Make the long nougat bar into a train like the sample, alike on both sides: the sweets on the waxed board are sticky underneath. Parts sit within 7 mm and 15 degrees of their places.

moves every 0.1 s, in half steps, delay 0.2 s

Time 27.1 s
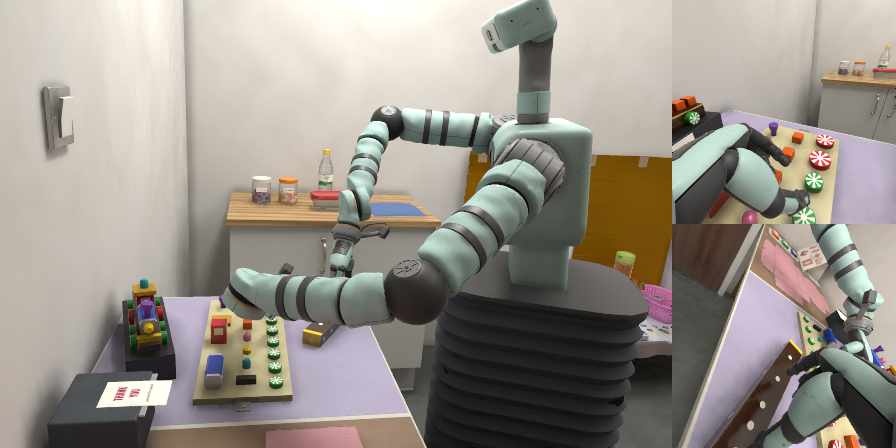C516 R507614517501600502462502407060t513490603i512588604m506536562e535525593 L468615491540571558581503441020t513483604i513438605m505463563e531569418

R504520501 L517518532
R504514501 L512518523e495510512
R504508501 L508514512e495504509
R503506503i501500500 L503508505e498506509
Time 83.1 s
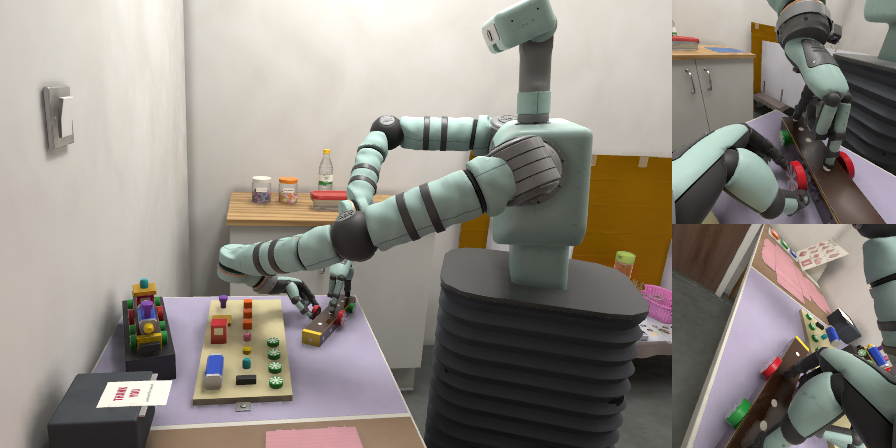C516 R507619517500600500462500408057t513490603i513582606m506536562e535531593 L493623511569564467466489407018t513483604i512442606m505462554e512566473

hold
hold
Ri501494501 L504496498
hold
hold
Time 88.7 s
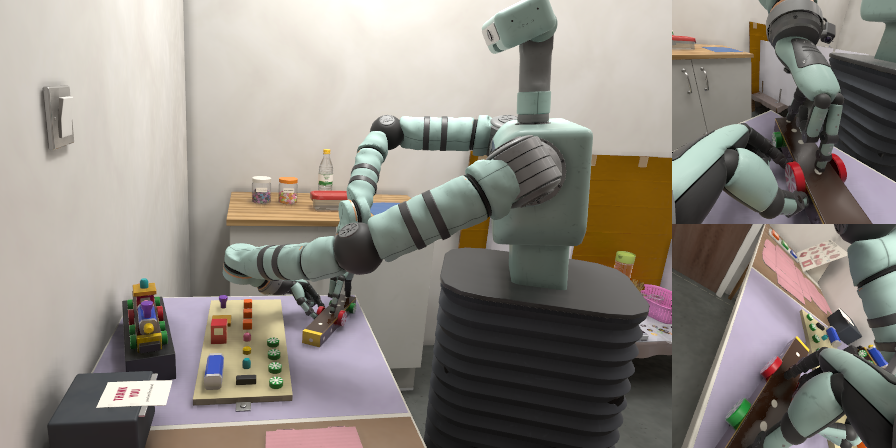C516 R507619516500600500462500407057t513490603i513583605m506536562e535531593 L496623510569565467466489407020t511484604i512440606m505462554e513570467

L493492502t501507500i500493500m500500502
L485482506500498500500t501505500m500501504
Ri500494501 L472472503502490501500t502502500i501496500m500501506
L464470491503480503500t501499500
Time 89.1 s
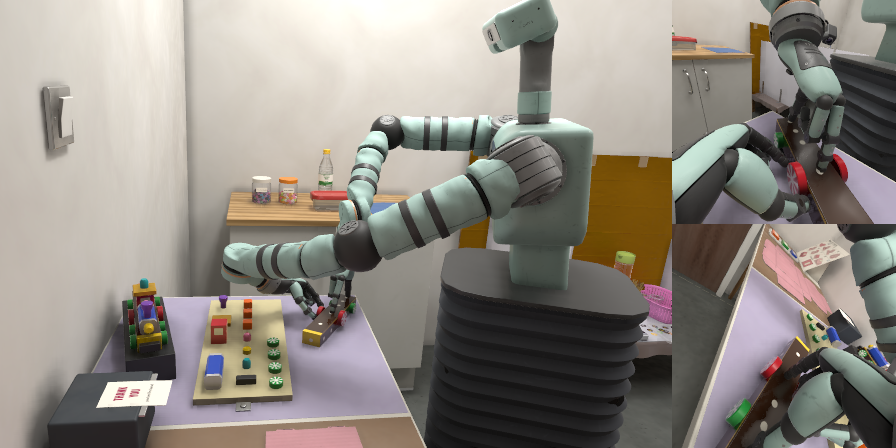C516 R507619516500600500462500407057t513490603i513583605m506536562e535531593 L494621511569564467466489407028t511489604i512435606m505463556e513568469

L467478462503470503500t501499500m500500504e501504446
L475490433505464504500e513518409
Ri500493501 L477494418505462504500e519516402
Rt500499500 L478494417505464504500e521508411
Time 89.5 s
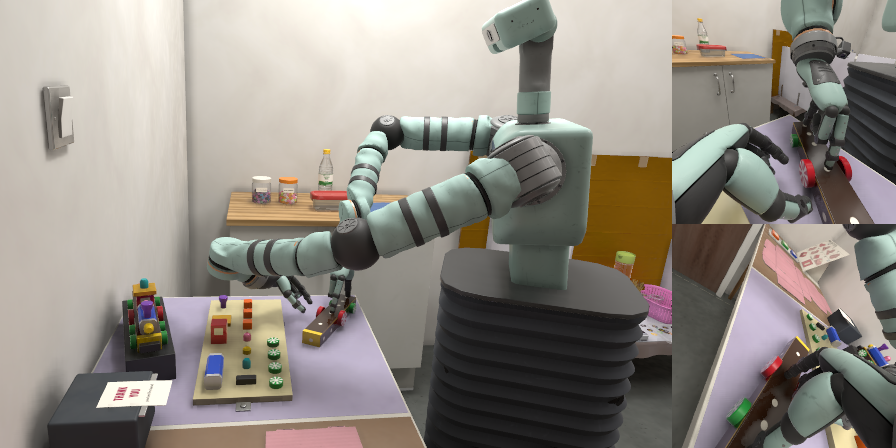C516 R507619517500600500462500407057t513490603i513583605m506536562e535531593 L487617504573567484487491401027t512488604i513433606m505463562e513569458

Ri500493501 L478498420505464504500e523506418
L478496423505462504500
Ri500493501 L478496423506462502500
Ri500492501 L477494421506462502500
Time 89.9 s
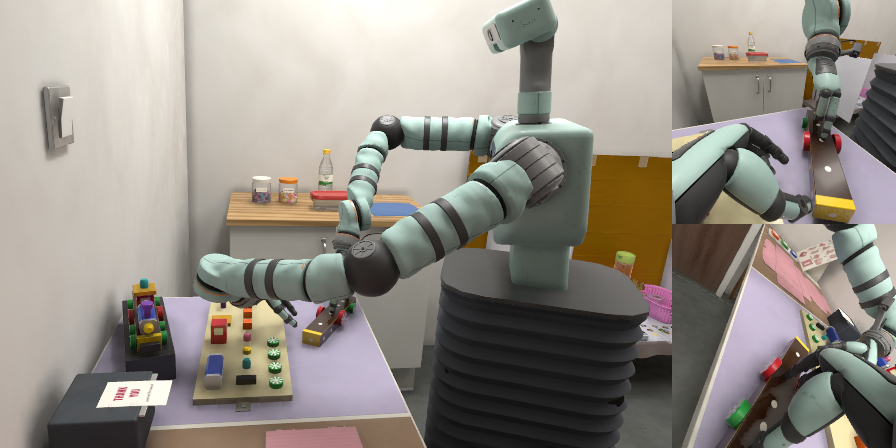C516 R507619516500600500462500407057t513489603i513582605m506536562e535531593 L481617486572569507515495401027t513488604i513433606m505463562e519570438

Ri500492502 L474494421505464504500
Ri500492502 L473494423505464504500
L473492426505462504500e527504468
L473492429505464504500e524504474
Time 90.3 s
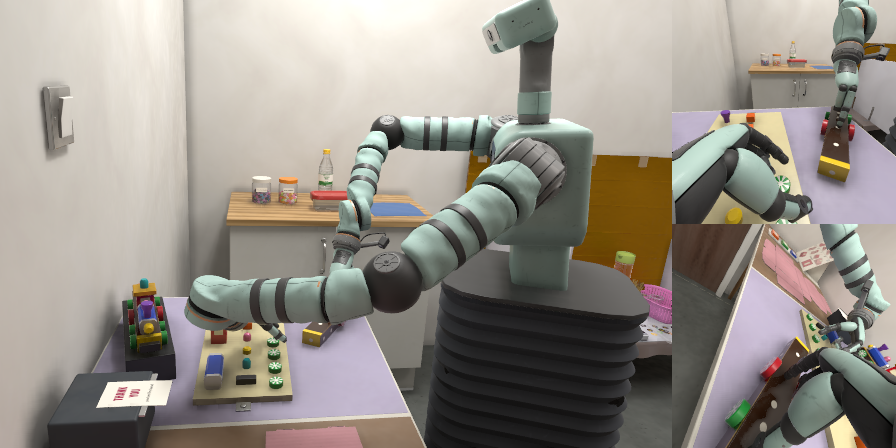C516 R507619516500600500462500407057t513489603i513582606m506536562e535531593 L475616469565570530543499410027t513488604i513433606m505463562e525569426

L477492442503472503500e514500480
L485494462502480501500e509502489
Ri501493501 L492496481502488501500
hold
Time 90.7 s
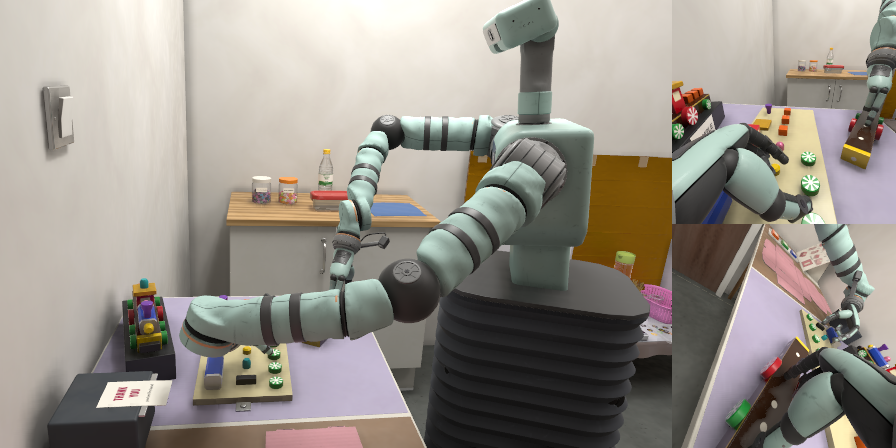C516 R507619516500600500462500407057t513489603i513582606m506536562e535531594 L470615457555570545562503421027t513488604i513433606m505463562e529570421

hold
Ri500494501
L502498501
hold
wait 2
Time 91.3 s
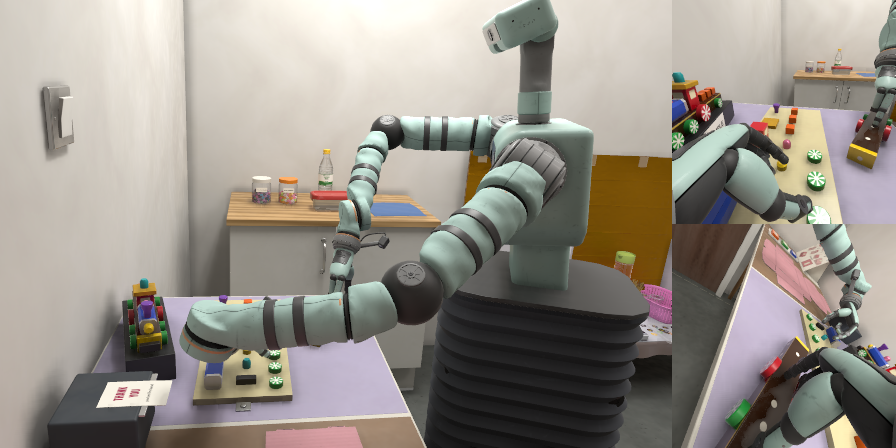C516 R507619516500600500462500408057t513489603i513582605m506536562e535531593 L469615456554570547563503422027t513488604i513433606m505463562e530570421

hold
hold
Ri501493501
hold
hold
hold
Ri500492501
hold
hold
Ri500492502
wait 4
L508502509t500499500i500501500
L516506518i500502500
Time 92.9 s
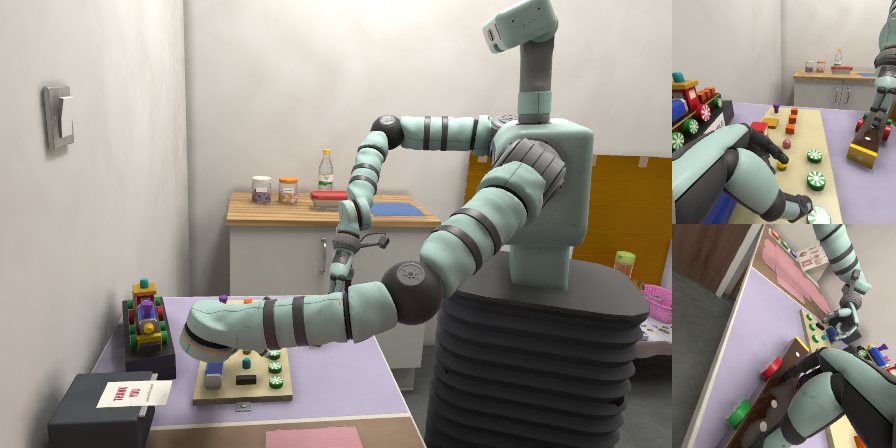C516 R507619516500600500462500407057t513489603i513582606m506536562e535531593 L469615456554570547563503422027t513488604i513433606m505463562e530570421

Ri500493501 L524512528t501488498i501512498m500500499
L529516534t500498500i500503500m500500501
L524520530t500493499i500507499m500500501
Ri501494501 L516520521t499502501i499497501
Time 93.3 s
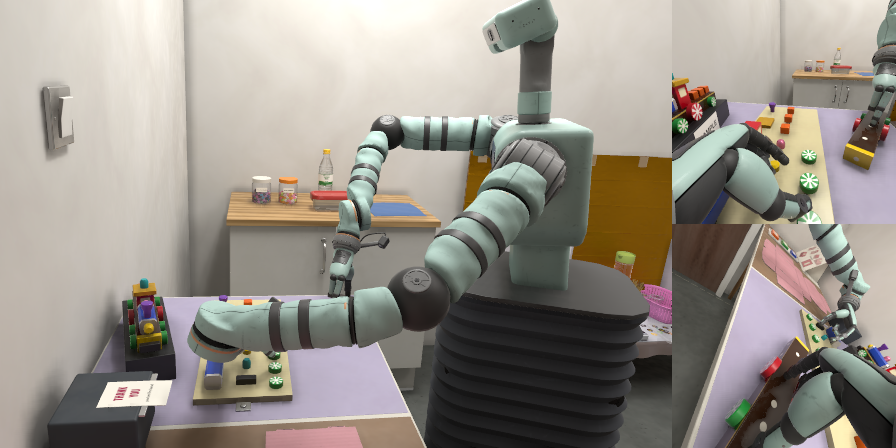C516 R507619516500600500462500407057t513489603i513582606m506536562e535531593 L473617461554570546563503422018t513483604i513440605m505463562e534574419

L510516510
L505510504i500497500
L502504501t500501500
Ri500493501
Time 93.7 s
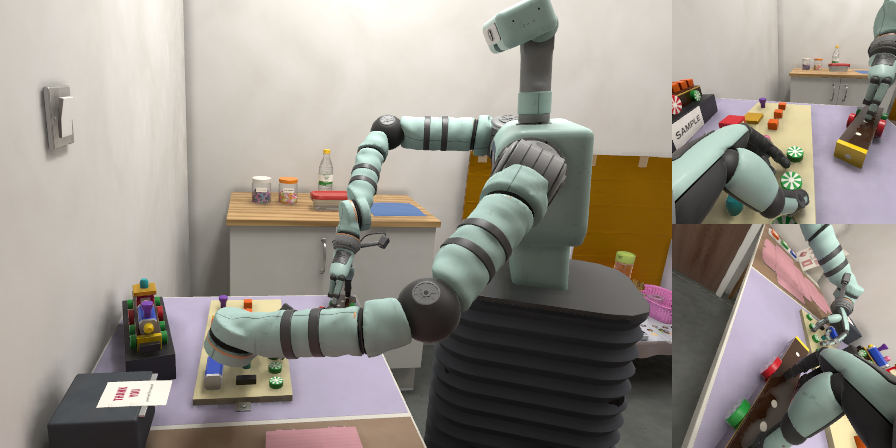C516 R507619516500600500462500407058t513489603i513582605m506536562e535531593 L476622464554570546563503422020t512483605i513438606m505463563e536576419

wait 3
Ri500492501
L500498503
hold
hold
Ri501492502
hold
hold
Lt500499500
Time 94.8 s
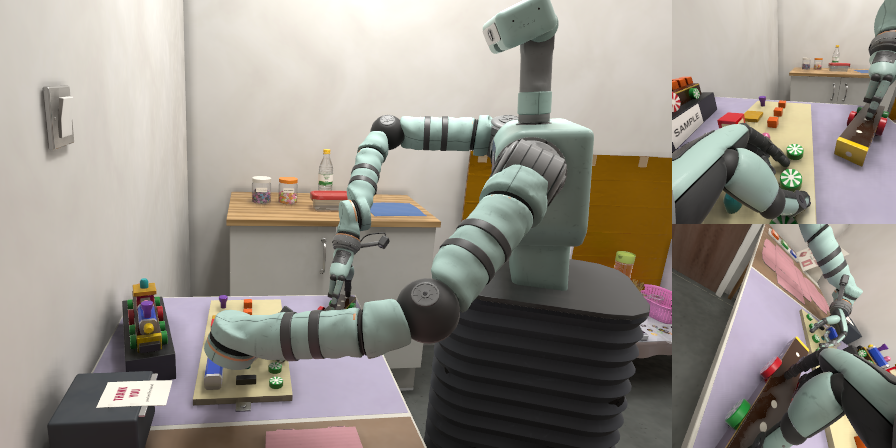C516 R507619516500600500462500407057t513489603i513582605m506536562e535531593 L476622464554570546563503422021t513484604i513438605m505463563e536576420

hold
hold
Lt499499500
Ri500492501
hold
Lt499500500
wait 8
Lt500495500i500504500
L500498500
Lt500495500i500504500
Lt499495500i499504500
